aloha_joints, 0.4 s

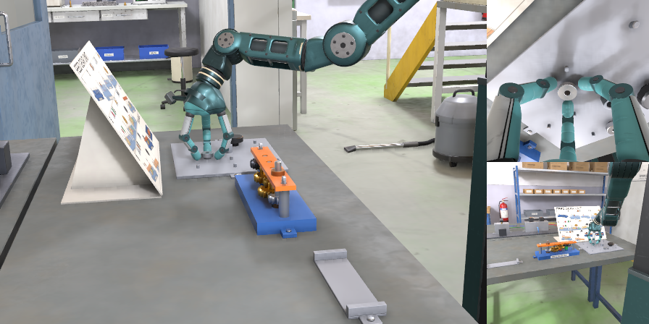R joints 45 38 57 33 -72 123, 506 -341 23, -1 0 -100, -99 -15 1, 36, tips 0 -27 152, 23 13 152, -23 13 152. Torso joints 759. Camera 1050 1047 429, -40 -87 -28, -91 42 -2
[0.779, 0.667, 0.988, 0.571, -1.252, 2.144, 0.24, 0.000, -0.027, 0.152, 0.023, 0.013, 0.152, -0.023, 0.013, 0.152, 0.759]

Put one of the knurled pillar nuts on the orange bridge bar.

[0.779, 0.666, 0.990, 0.571, -1.252, 2.143, 0.19, 0.000, -0.023, 0.152, 0.020, 0.011, 0.152, -0.019, 0.011, 0.152, 0.759]
